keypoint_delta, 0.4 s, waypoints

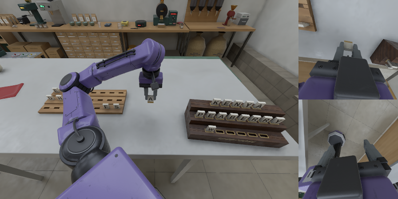R 636 172 -180, 0 100 0, 58 0 -82, 94. L 7 375 383, 0 100 0, 100 0 -5, 29. Base. Head 45 46. Camera 1558, 0 72 69, 100 0 0

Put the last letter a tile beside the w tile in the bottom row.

R500500499501500501501501501 L643463435485499501515499501 B500500500 E499500
